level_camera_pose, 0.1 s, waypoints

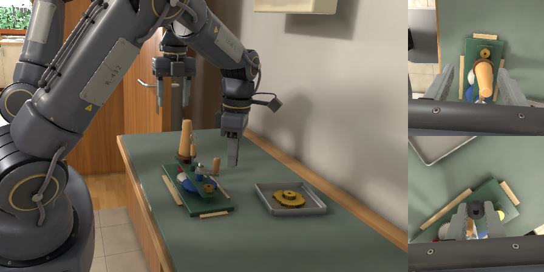R 83 319 779, 1 100 0, -24 0 -97, 22. L -74 230 966, 0 100 0, 94 0 34, 60. Base. Camera 1330, 2 32 95, 100 -5 0
R521580445501600500476500403022 L481557492500600500594500534060 B500500500

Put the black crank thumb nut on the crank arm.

R512575449500600501533501406017 L473560501500600500594500534060 B501501500
